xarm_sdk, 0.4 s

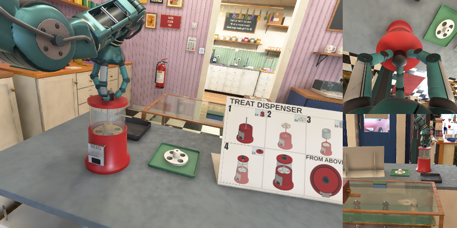R 646 65 246, 0 0 -100, -11 -99 0, 36, tips 0 -27 152, 23 13 152, -23 13 152. Base. Camera 184 -288 410, 90 28 -35, 34 -93 12
arm.set_servo_cartesian([646.4, 64.9, 246.2, 179.7, -0.2, -6.4])
arm.set_gripper_position(209)
arm.move_thumb(0.0, -26.7, 151.8)
arm.move_index(23.1, 13.4, 151.6)
arm.move_middle(-22.5, 13.0, 151.9)
base.move(0.0, 0.0, 0.0)

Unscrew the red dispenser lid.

arm.set_servo_cartesian([645.2, 65.5, 246.2, 179.7, -0.1, -53.3])
arm.set_gripper_position(196)
arm.move_thumb(0.0, -26.1, 152.9)
arm.move_index(22.5, 12.7, 152.6)
arm.move_middle(-22.1, 13.1, 153.1)
